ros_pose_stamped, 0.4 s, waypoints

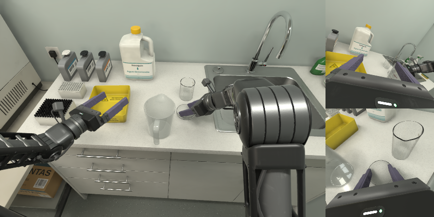R 620 -73 24, 40 53 -74, 79 -61 0, 57. L 522 214 173, 86 -50 -7, -47 -85 24, 110. Camera 52 5 633, 68 4 -73, 5 -100 0
right_pose: {position: {x: 0.6204, y: -0.0730, z: 0.0238}, orientation: {x: -0.838, y: -0.412, z: -0.321, w: 0.161}}
right_gripper: {position: 0.0570}
left_pose: {position: {x: 0.5223, y: 0.2141, z: 0.1731}, orientation: {x: 0.725, y: -0.101, z: 0.631, w: 0.257}}
left_gripper: {position: 0.1100}

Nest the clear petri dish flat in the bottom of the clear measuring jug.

right_pose: {position: {x: 0.6184, y: -0.0713, z: 0.0712}, orientation: {x: -0.835, y: -0.431, z: -0.304, w: 0.155}}
right_gripper: {position: 0.0599}
left_pose: {position: {x: 0.5223, y: 0.2142, z: 0.1731}, orientation: {x: 0.724, y: -0.102, z: 0.632, w: 0.256}}
